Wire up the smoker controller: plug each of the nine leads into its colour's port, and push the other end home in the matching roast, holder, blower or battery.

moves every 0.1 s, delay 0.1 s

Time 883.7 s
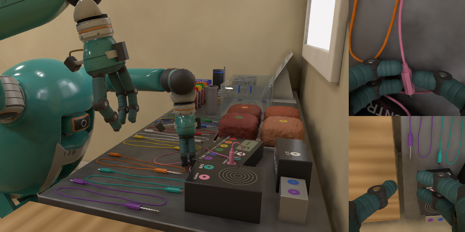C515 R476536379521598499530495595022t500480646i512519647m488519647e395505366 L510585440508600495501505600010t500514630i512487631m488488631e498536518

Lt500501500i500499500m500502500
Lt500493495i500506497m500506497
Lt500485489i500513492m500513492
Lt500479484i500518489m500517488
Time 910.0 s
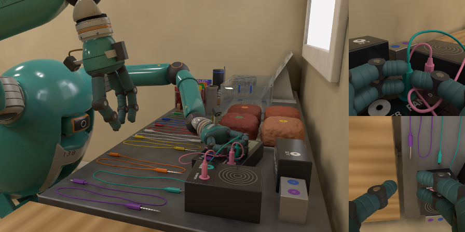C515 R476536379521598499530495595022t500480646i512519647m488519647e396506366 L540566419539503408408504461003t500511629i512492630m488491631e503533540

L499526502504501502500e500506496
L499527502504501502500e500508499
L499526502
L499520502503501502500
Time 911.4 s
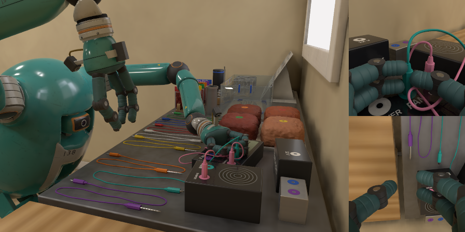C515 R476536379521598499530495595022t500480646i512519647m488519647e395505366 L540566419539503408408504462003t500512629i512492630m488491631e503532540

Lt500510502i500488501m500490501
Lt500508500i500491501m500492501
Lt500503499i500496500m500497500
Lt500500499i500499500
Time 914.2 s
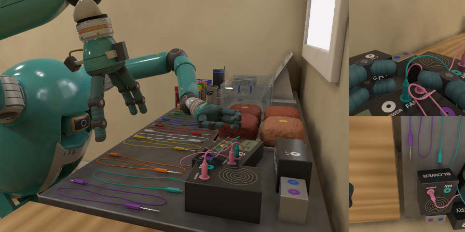C515 R476536379521598499530495595126t500426646i512573647m488573647e395505366 L536553430539503408408504462022t500520630i512481631m488481631e502520551

R508508508t500509500i500491500m500491500
R516518517t500513500i500488500m500488500
R523530523500499502500i500488500m500488500
R528539527501498504500t500509500i500489500m500489500
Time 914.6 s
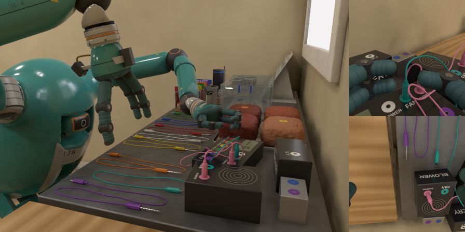C515 R479538381521598499530495595122t500430646i512569647m488569647e398505366 L535553430539503408408504462022t500520630i512481631m488481631e502520551

R529544528502498505500t500506500i500489500m500489500
R528546527502498505500t500506500i500489500m500489500e535508510
R525547525502498505500t500506500i500489500m500489500
R522546522501498504500t500507500i500489497m500489497
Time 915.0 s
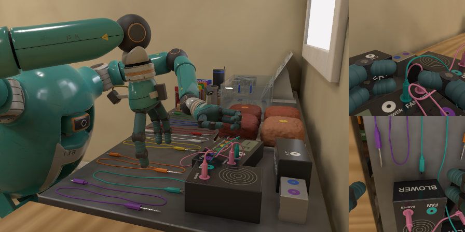C515 R491559394513599501528495596094t500442646i512553647m488553647e413509370 L536553430539503408408504462022t500520630i512481631m488481631e502520551

R515541514501498503500t500507500i500489493m500489493
R507531506t500508500i500488488m500488488
R502516502t500508497i500488486m500488486
Rt500509494i500489490m500489490
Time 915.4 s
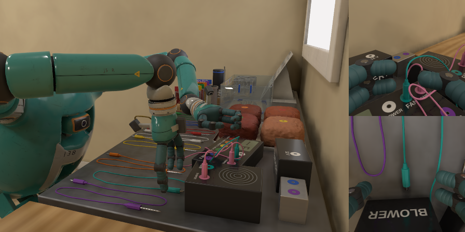C515 R498576401508600503526495597071t500450646i512539641m488539641e423515372 L536553430539503408408504462022t500520630i512481631m488481631e502520551

Rt500509491i500490494m500490494
Rt500510488i500490498m500490498
R500500500t500512489i500495500m500495500
Rt500510492i500495500m500495500
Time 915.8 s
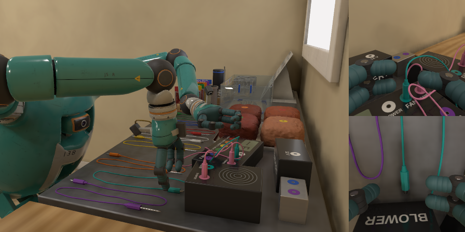C515 R498577401508600503526495597047t500462637i512526631m488526631e423516372 L536553430539503408408504462022t500520630i512481631m488481631e502520551

Rt500508496i500495500m500495500
Rt500506499i500496500m500496500
Rt500505500
Ri500501500m500501500
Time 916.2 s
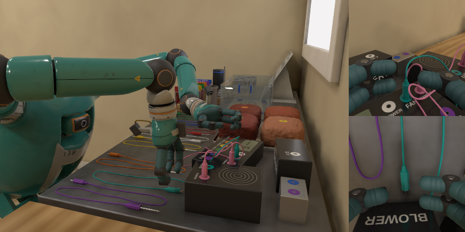C515 R498577401508600503526495597030t500473629i512520631m488520631e423516372 L536553430539503408408504462022t500520630i512481631m488481631e502520551

Rt500506498i500497498m500497498
Rt500503500i500499500m500499500
Rt500504499i500496499m500496499
Rt500508496i500493497m500493497
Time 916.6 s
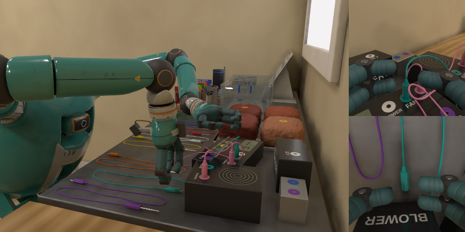C515 R498577401508600503526495597023t500478628i512518630m488518630e423516372 L536553430539503408408504462022t500520630i512481631m488481631e502520551

Rt500502500i500499500m500499500
Rt500499501i500503501m500503501
hold
R499502500
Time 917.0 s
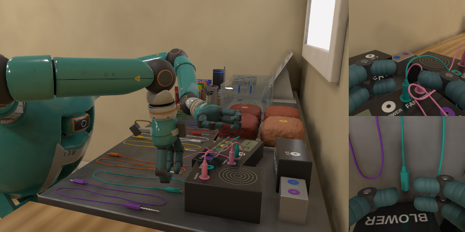C515 R498577401508600503526495597016t500482628i512516629m488516629e423516372 L536553430539503408408504462022t500520630i512481631m488481631e502520551

R498505500t500499501
R498506500
R499505500500501501500
R499505501
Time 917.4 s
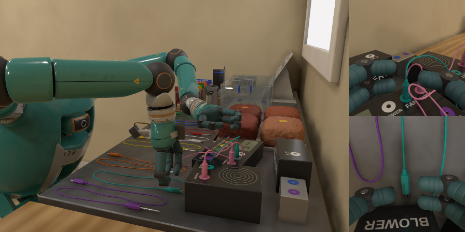C515 R497579401508600503525495597022t500480629i512519630m488519630e423516372 L536553430538503408408504462022t500520630i512481631m488481631e502520551

R498506501
R498506500e497498499
R499505500
R500504501
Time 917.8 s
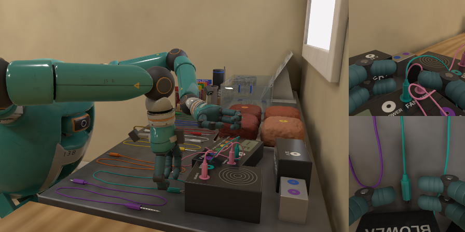C515 R497581401508600503526495596022t500480630i512519630m488519630e423516372 L536553430539503408408504462022t500520630i512481631m488481631e502520551

R500505500
R500505500
R500505500
R500504500
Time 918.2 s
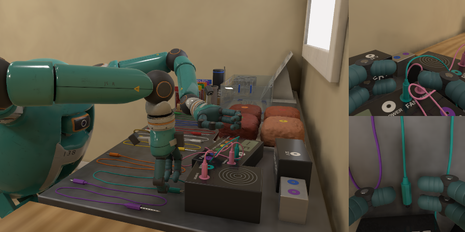C515 R497583402508600503526495596022t500480630i512519630m488519630e423517372 L536553430539503408408504462022t500520630i512481631m488481631e502520551

R500504500
R500504500
R500505500
R500505500
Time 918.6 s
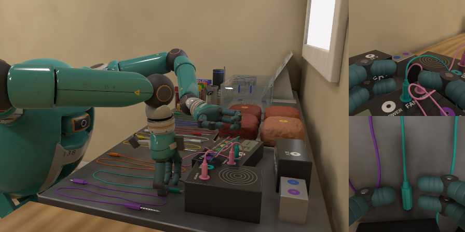C515 R496585402508600503526495596022t500480630i512519630m488519630e423518372 L536553430539503408408504462022t500520630i512481631m488481631e502520551

R500504500
R500504500
R500505500
R500500500
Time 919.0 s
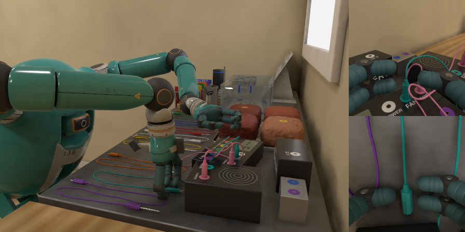C515 R496587402508600503526495596022t500480629i512519630m488519630e423518371 L536553430538503408408504462022t500520630i512481631m488481631e502520551

Rt500500501
hold
hold
hold
hold
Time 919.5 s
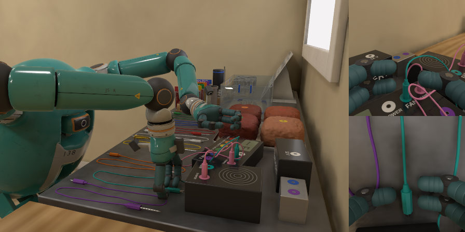C515 R496587402508600503526495596022t500480629i512519630m488519630e423518371 L536553430539503408408504462022t500520630i512481631m488481631e502520551

R503500499t500504500i500496500m500496500
R505501499t500505500
R504501500i500495500m500495500
Rt500503500i500495500m500495500
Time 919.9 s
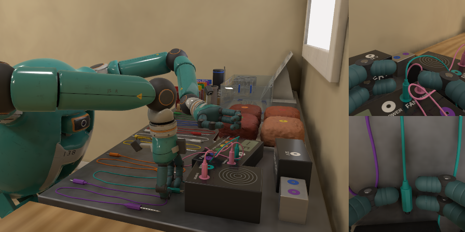C515 R498587401508600503526495596015t500484629i512516630m488516630e424519372 L536553430539503408408504462022t500520630i512481631m488481631e502520551

Rt500502500i500495500m500495500
Rt500502500i500495500m500495500
Rt500503500i500495500m500495500
Rt500499500i500495500m500501500
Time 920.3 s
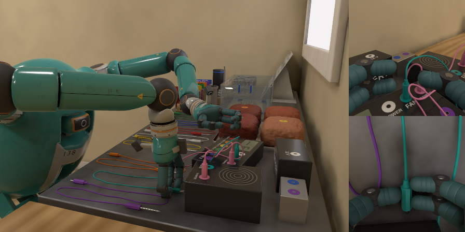C515 R498587401508600503526495596009t500486629i512512630m488512630e424519372 L536553430539503408408504462022t500520630i512481631m488481631e502520551

Rt500502499i500498499m500498499
Rt500510494i500492495m500492495
Rt500514491i500490493m500488493
hold
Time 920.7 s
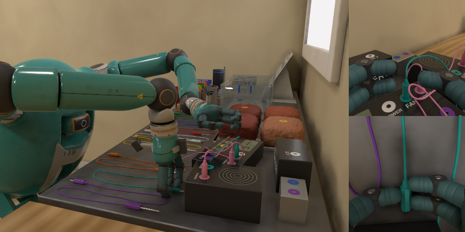C515 R498587401508600503526495596005t500487629i512509630m488510630e424519372 L536553430539503408408504462022t500520630i512481631m488481631e502520551

R500498500500499500500t500513492i500489494m500488494 L500498502
R501487500498497499500 L503490510499499502500
R501475500496494499500t500513492 L506482519497497504500
R501473501491488499500t500514491i500488493m500488493 L507479526495494511500
